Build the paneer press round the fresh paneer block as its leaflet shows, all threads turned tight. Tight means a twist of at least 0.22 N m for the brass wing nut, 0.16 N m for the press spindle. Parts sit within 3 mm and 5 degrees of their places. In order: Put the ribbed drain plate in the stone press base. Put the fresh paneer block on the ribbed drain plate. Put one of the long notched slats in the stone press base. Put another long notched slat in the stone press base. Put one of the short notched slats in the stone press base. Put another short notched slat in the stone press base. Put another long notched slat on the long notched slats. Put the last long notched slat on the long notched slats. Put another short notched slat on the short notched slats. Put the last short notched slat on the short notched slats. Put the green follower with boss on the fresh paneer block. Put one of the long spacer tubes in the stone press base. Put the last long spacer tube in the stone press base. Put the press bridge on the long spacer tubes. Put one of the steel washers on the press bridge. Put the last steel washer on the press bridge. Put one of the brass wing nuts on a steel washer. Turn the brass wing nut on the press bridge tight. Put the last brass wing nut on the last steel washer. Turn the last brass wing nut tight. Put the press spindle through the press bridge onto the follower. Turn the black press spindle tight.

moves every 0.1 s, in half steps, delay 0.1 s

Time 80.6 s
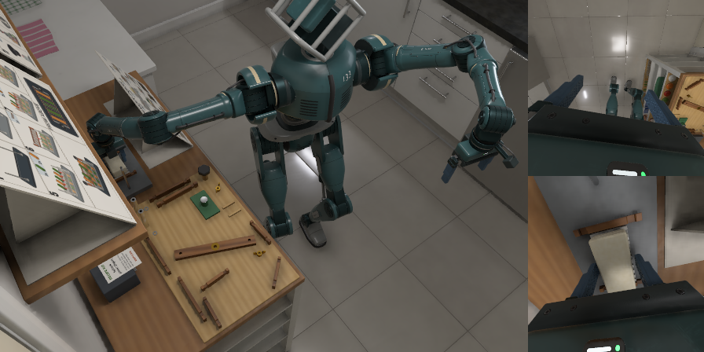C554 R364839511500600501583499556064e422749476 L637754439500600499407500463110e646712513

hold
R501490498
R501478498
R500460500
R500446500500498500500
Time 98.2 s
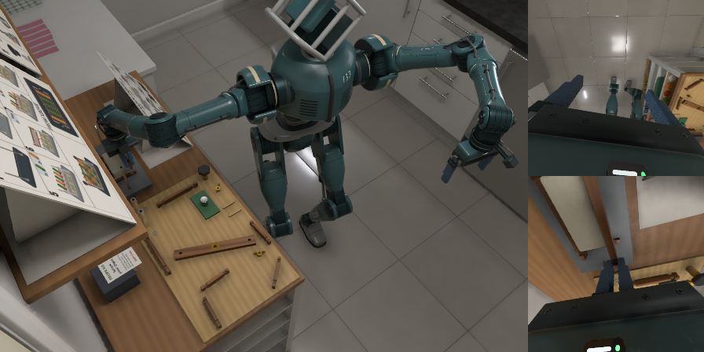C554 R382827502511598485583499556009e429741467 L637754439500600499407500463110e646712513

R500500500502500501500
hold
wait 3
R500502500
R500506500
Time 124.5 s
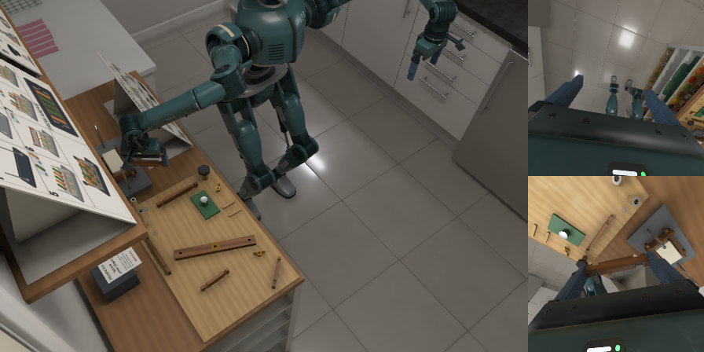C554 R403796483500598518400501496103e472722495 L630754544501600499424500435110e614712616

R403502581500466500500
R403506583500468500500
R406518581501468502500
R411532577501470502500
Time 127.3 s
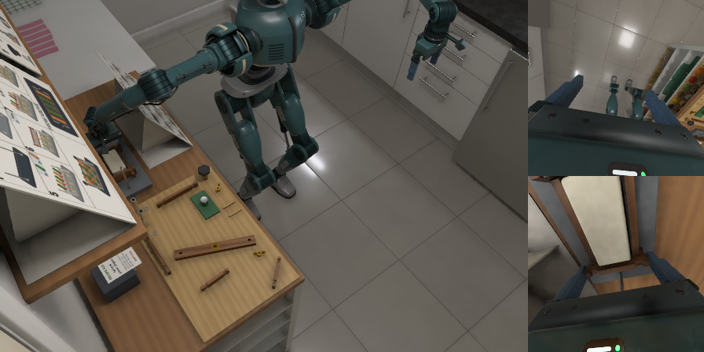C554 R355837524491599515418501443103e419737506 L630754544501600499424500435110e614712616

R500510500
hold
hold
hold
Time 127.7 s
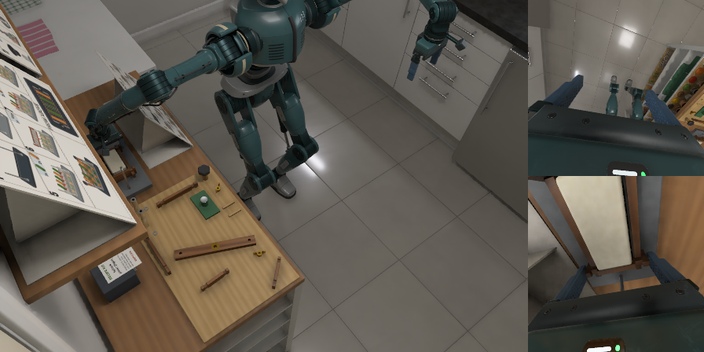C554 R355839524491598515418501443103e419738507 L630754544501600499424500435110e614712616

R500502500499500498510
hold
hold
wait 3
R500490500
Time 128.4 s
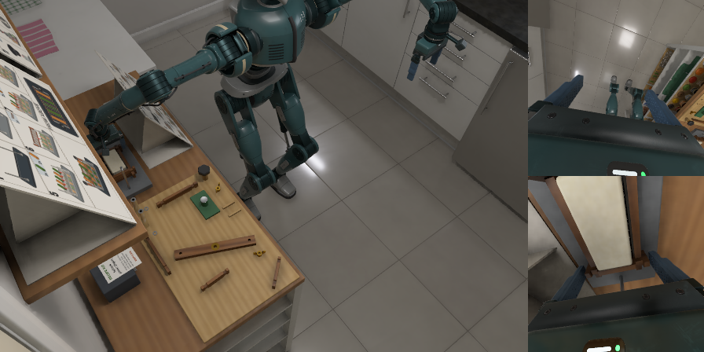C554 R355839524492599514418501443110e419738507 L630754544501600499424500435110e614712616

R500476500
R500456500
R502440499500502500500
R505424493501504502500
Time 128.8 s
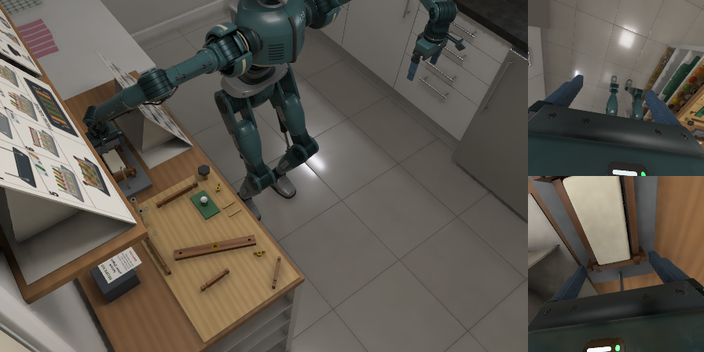C554 R355833524491599514418501443110e422734506 L630754544501600499424500435110e614712616

R511412488502508499460
R526404475502516499460
R540404464500526500460
R557412447500538500460
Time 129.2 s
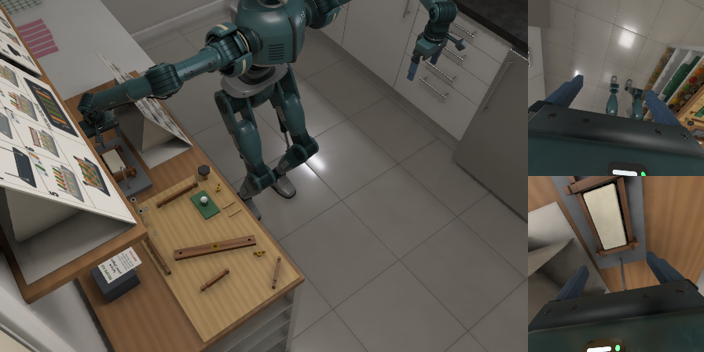C554 R359814520493599515413501451093e432725502 L630754544501600499424500435110e614712616

R572428437500546500460
R588450427500554500460
R597470422502562499460
R602486420500566497462
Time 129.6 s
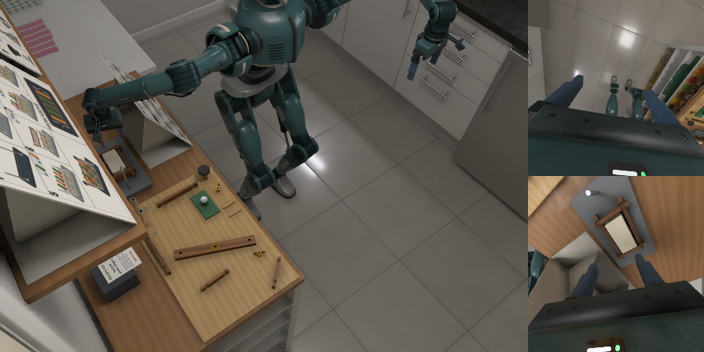C554 R375800507497598517401500484057e450722497 L630754544501600499424500435110e614712616

R608496420499570498500
R613502429500570500500
R616504442500568500500
R617516462499562498500
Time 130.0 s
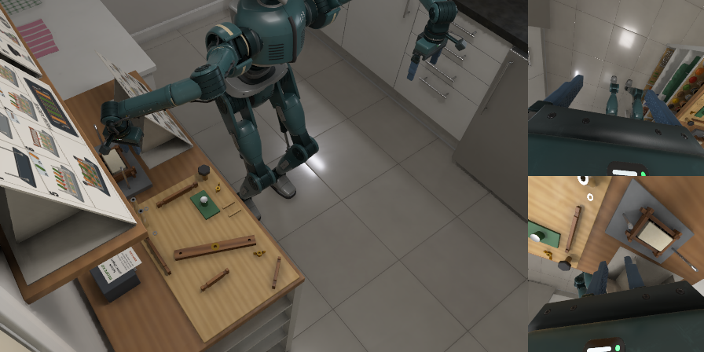C554 R398799492506598517405500532024e468724494 L630754544501600499424500435110e614712616

R615530482499556498500
R605554498502548499500
R594576507502540499500
R580596512500532500500
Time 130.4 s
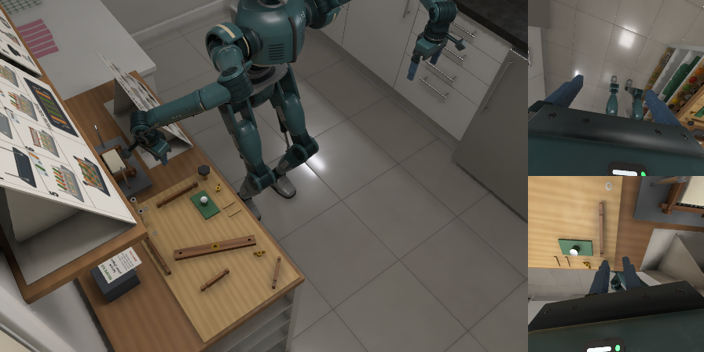C554 R421808489512598514424500565024e485727495 L630754544501600499424500435110e614712616

R567606515500528500500
R554602515500522500500
R544590513500518500500
R530566508499512498500
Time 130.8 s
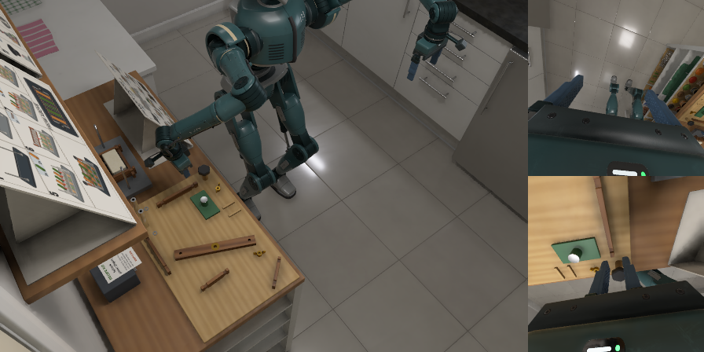C554 R434829491514598512438499578024e490736494 L630754544501600499424500435110e614712616

R518542506499508498500
R508520504
hold
hold
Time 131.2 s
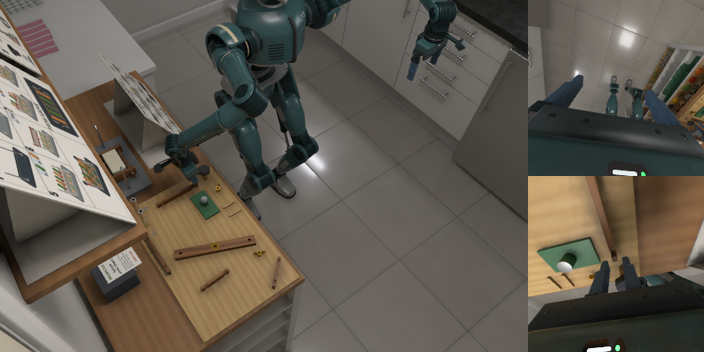C554 R438837493515598511442500581024e490738493 L630754544501600499424500435110e614712616

hold
hold
R500504497
R500508497
R502516499
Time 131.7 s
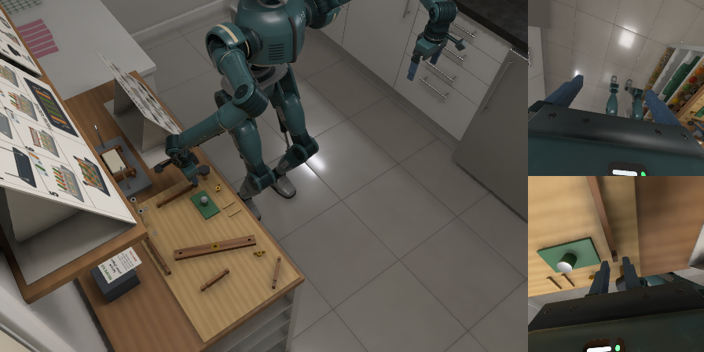C554 R438837492515598511442500581024e490739493 L630754544501600499424500435110e614712616

R502524499
R502526499
R502524499
R500518500
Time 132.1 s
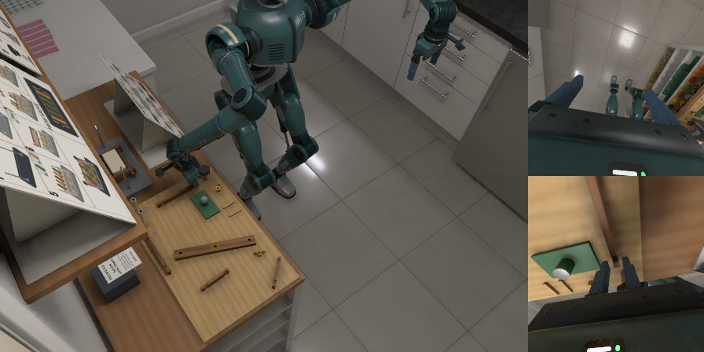C554 R438842492515598511442500581024e489742492 L630754544501600499424500435110e614712616

R498510501
hold
hold
R502500499500500500476
hold
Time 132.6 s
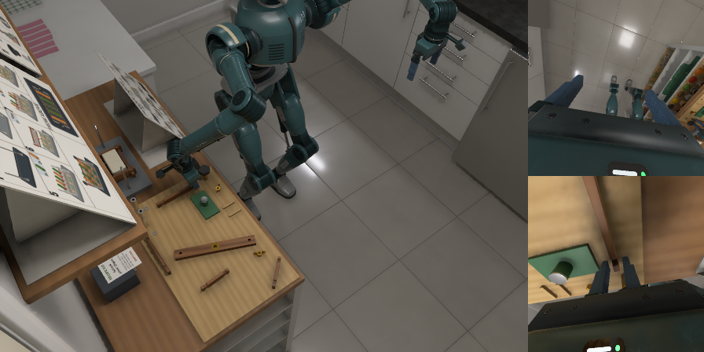C554 R438844492515598511442500581024e489743492 L630754544501600499424500435110e614712616

hold
hold
hold
hold
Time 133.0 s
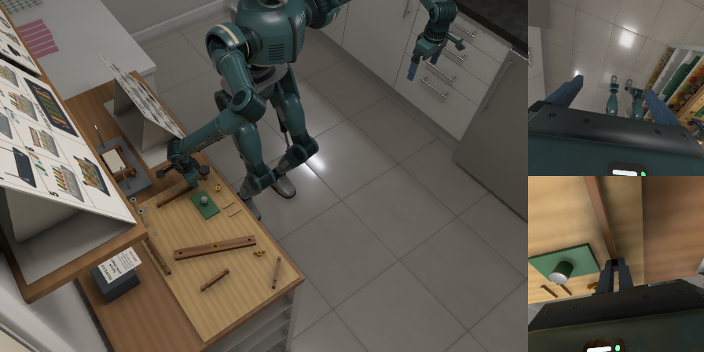C554 R438844492515598511442500581009e489743492 L630754544501600499424500435110e614712616

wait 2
R498494501
R498486501
R493468501500498500500
R487448500501496502500
R479424499500490500500
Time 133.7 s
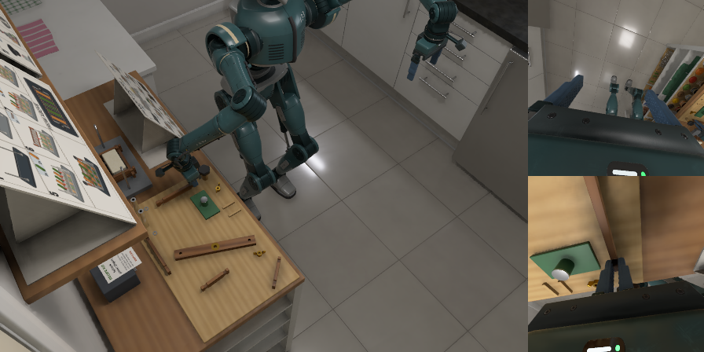C554 R437839492515598511441500581009e490739493 L630754544501600499424500435110e614712616

R470404499500486500500
R462392501500484500500
R454388502500482500500
R447390502500478500500
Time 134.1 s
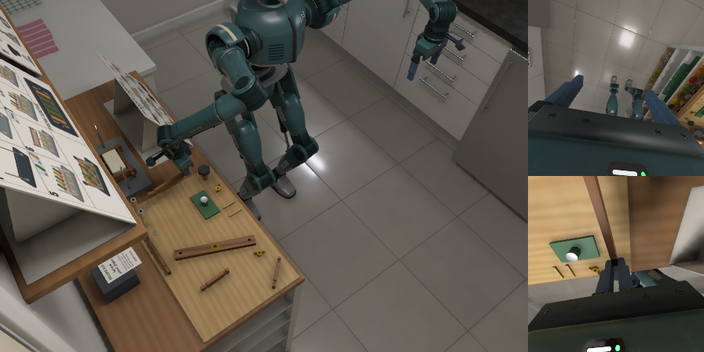C554 R431819492514598512433500575009e489729496 L630754544501600499424500435110e614712616

R437398506502474499500
R425414510502470499500
R413434518500464500500
R403458531500454500500
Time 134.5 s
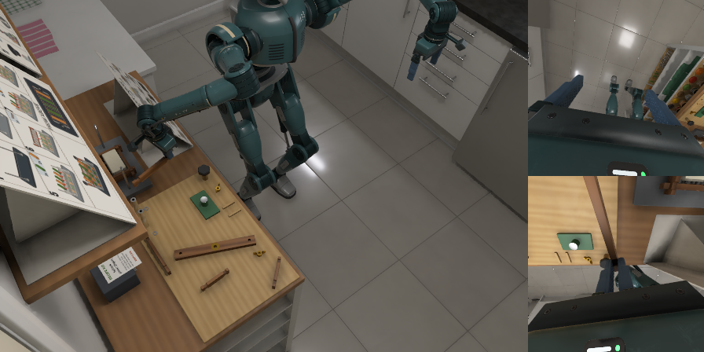C554 R417799494512598514420501560009e480721497 L630754544501600499424500435110e614712616

R398476546501448502500
R396490556501444502500
R392498558500440500500
R390502555500438500500
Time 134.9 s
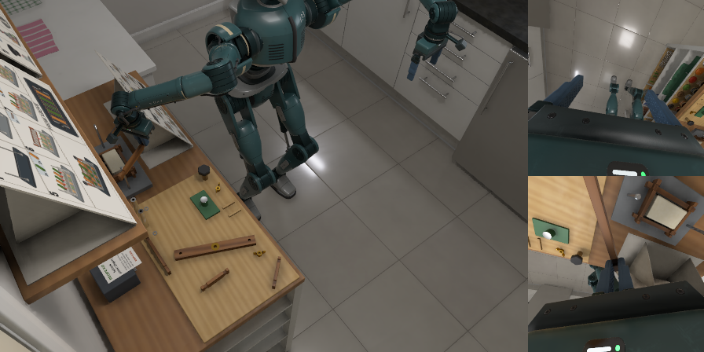C554 R396794503506598518404501527009e462718497 L630754544501600499424500435110e614712616

R386502551498440501500
R387508542498442501500
R389520535498446501500
R398542530500450503500
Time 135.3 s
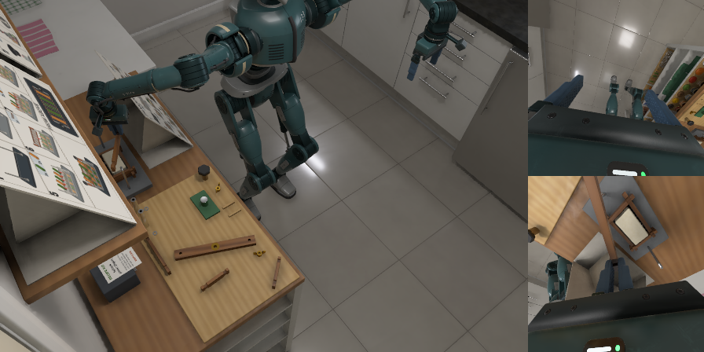C554 R373796513499598518401502484009e442718502 L630754544501600499424500435110e614712617

R408562527500456503500
R424584522501462502500
R436596517500468500500
R451596513498476501500
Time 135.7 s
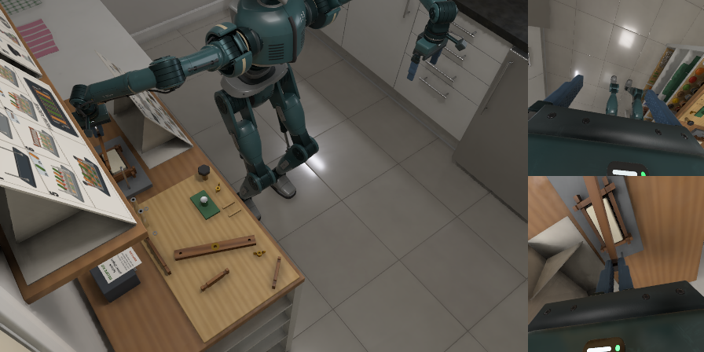C554 R355810519494598517411502455009e425727506 L630754544501600499424500435110e614712616

R461586509498482501500
R473562505498488501500
R484540503498492501500
R493518501
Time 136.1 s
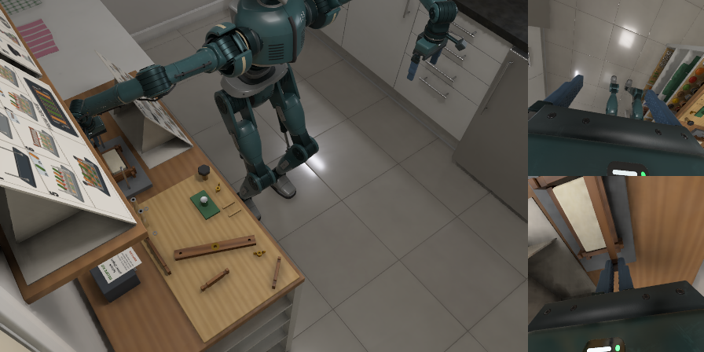C554 R347826521492598516417502445009e417736509 L630754544501600499424500435110e614712616

hold
hold
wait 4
R500502500
R498504501
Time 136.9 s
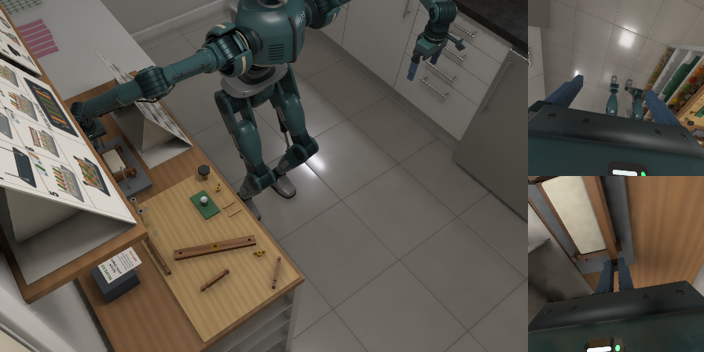C554 R347827521491598515417501444009e417736509 L630754544501600499424500435110e614712616

R498512501500498500500
R500520500
R500522500
R500518500
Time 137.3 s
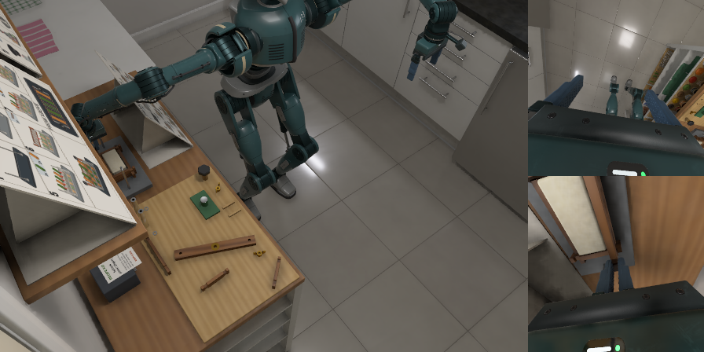C554 R346830521491598515418501443009e416738509 L630754544501600499424500435110e614712616

R500514500
R500514500
R500512500
R500508500
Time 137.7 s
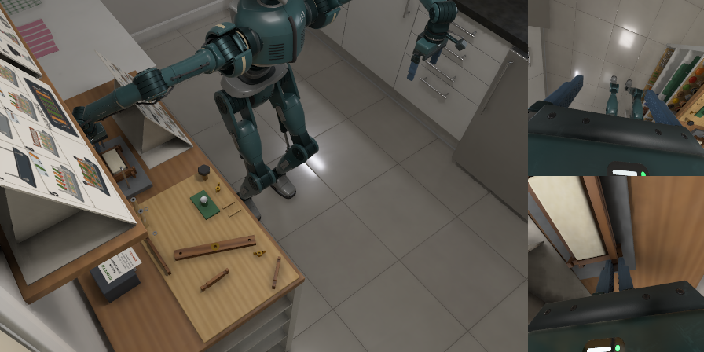C554 R346833521491598515418501443009e415739510 L630754544501600499424500435110e614712616

R502504499
hold
hold
hold
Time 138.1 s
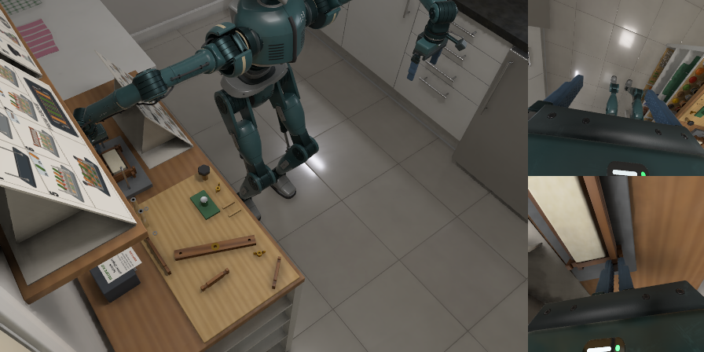C554 R347834521491598515418501443009e415740510 L630754544501600499424500435110e614712616

R500500500500500500510
R500500500500500500507
hold
hold
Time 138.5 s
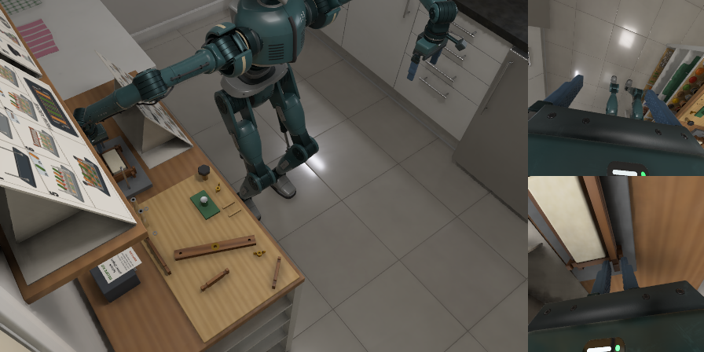C554 R347834521491598515418501443016e415740510 L630754544501600499424500435110e614712616

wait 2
R500490500
R500478500500502500500
R506462498500506500500
R513452494500512500500
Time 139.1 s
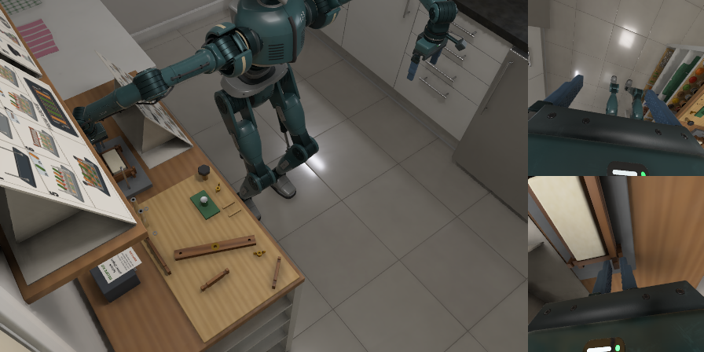C554 R347831521491598515417501444016e417737509 L630754544501600499424500435110e614712616

R533444483500528500500
R555444472500548500508
R578450459500570500500
R594458448500588500500
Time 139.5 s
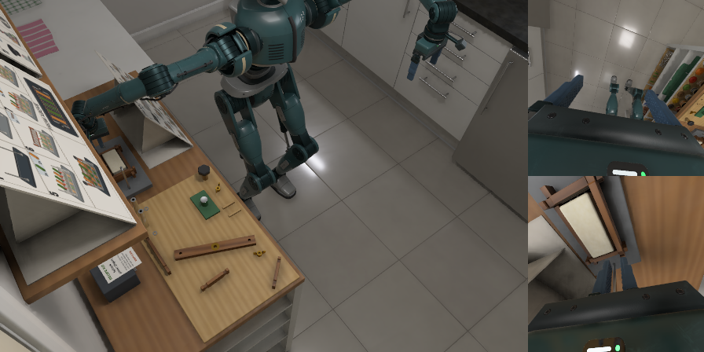C554 R355820517495598517406500467024e426729504 L630754544501600499424500435110e614712616

R603466440502598499500
R604472434500602497500
R602482428499602498500
R598490421500604500500
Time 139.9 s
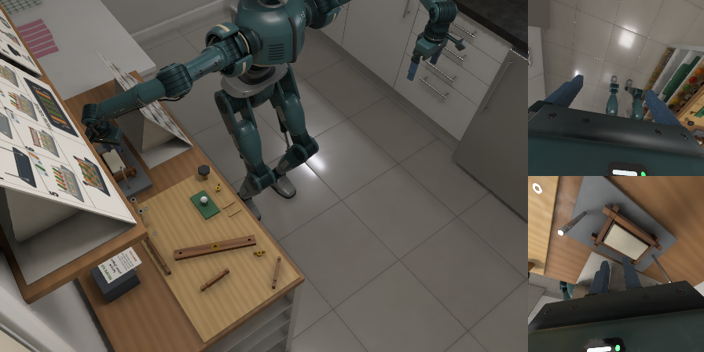C554 R376813504507598517407500536024e442725498 L630754544501600499424500435110e614712616

R591496416500604500500
R583498410499604498500
R577502405499604498500
R570508400499604498500
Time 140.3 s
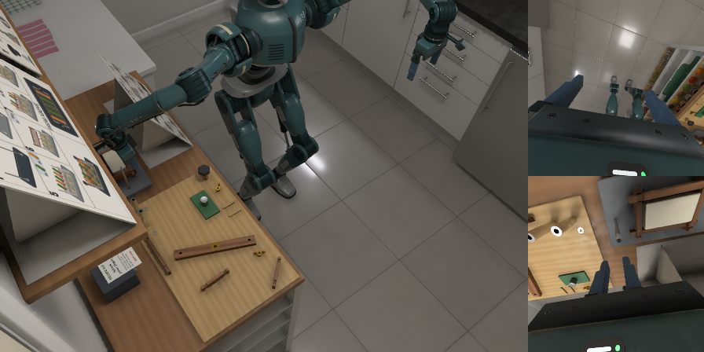C554 R394812486516598508455500589024e454727494 L630754544501600499424500435110e614712616

R564518395500602500500
R557528393500602500500
R551538392500600500500
R545546395499596498500
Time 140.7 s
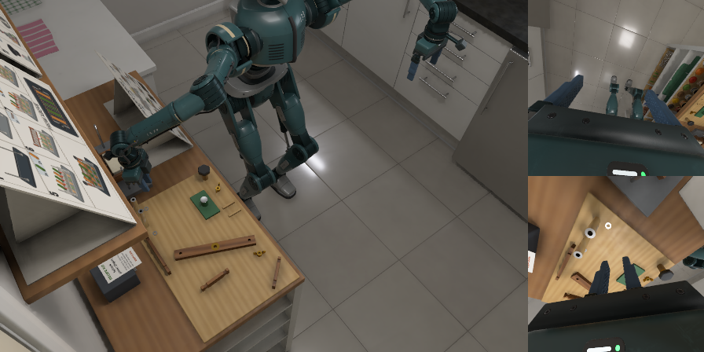C554 R407816465517598497526499596024e463733491 L630754544501600499424500435110e614712616

R537546404500586500500
R529538416500572500500
R520528439498552501500
R512518461497534500500
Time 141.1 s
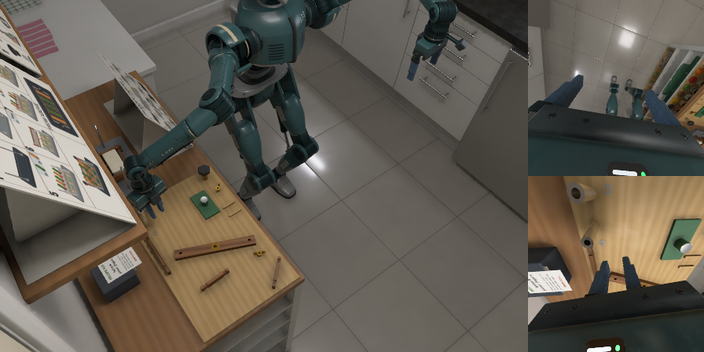C554 R415825446512599489574498567024e467742489 L630754544501600499424500435110e614712616

R506508482498518501500
hold
hold
hold
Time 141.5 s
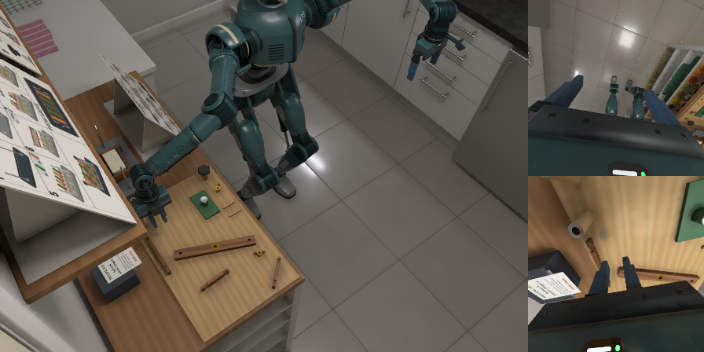C554 R416827442510599487581499558024e468743489 L630754544501600499424500435110e614712616

B501499500
B508496500
B521489500
B535482500
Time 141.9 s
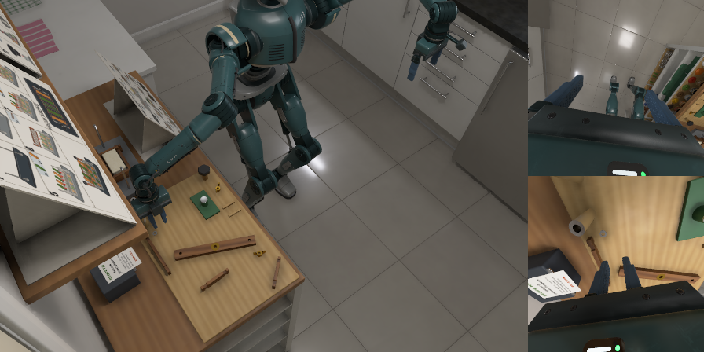C554 R417826439510599486581500558024e469743485 L631754541501600499424500435110e615712613

R501504494502500499500 B545476500
B549474500
R500500500 B547474500
B540479500
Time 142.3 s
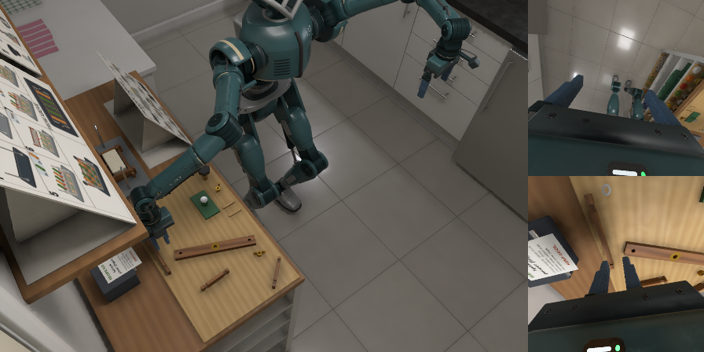C554 R422827417511599487581499558024e473743464 L636754519501600499424500435110e620712591

B528485500
B513493500
hold
hold
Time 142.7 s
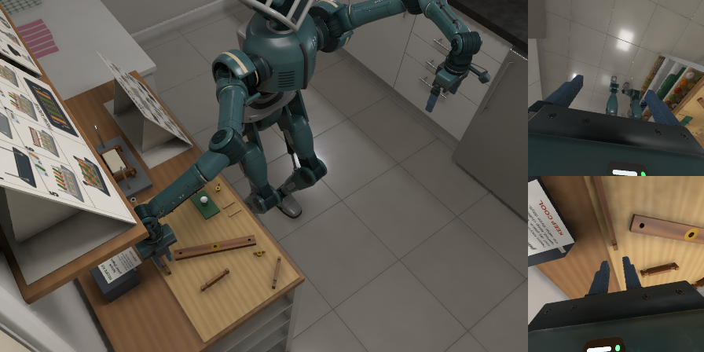C554 R424827408511599487581499558024e475743455 L638754510501600500424500435110e622712583

hold
hold
hold
hold
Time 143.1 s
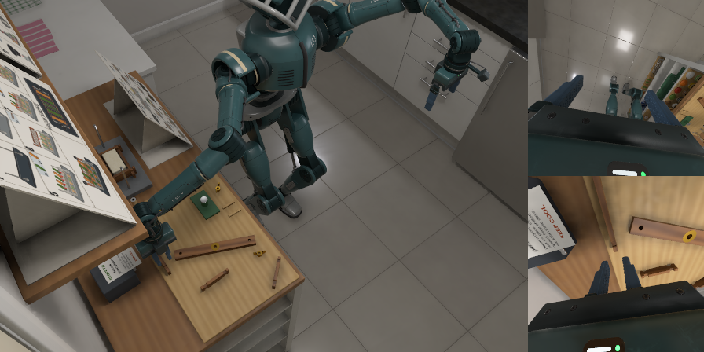C554 R423827409511599487581499558024e475743456 L638754511501600499424500435110e622712583

R500516500
R500536497
R500556497
R500564497
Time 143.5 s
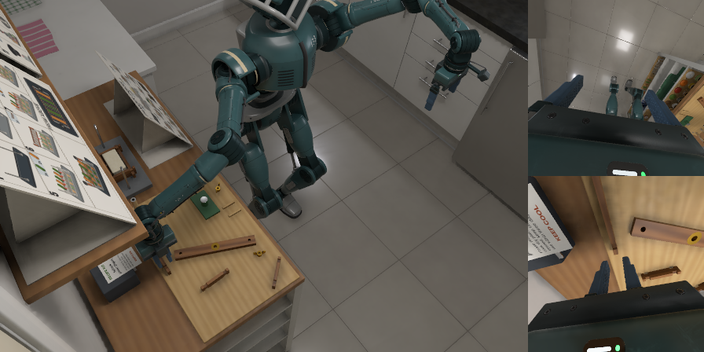C554 R424833409511599487581499558024e474747455 L638754511501600499424500435110e622712583

R500560500
R502546499
R500528500
R500514500
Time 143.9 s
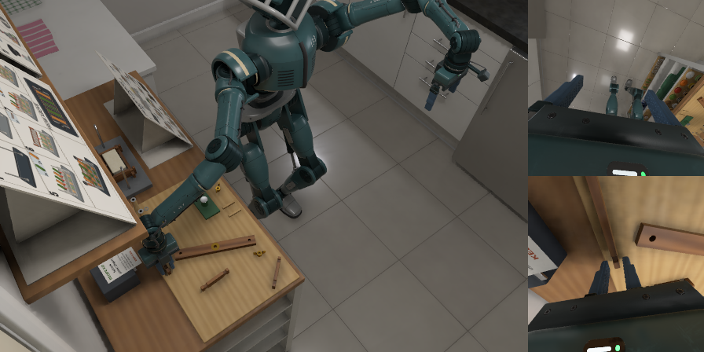C554 R424843408511599487581499558024e472754455 L638754511501600499424500435110e622712583

hold
hold
R500500500500500503476
hold
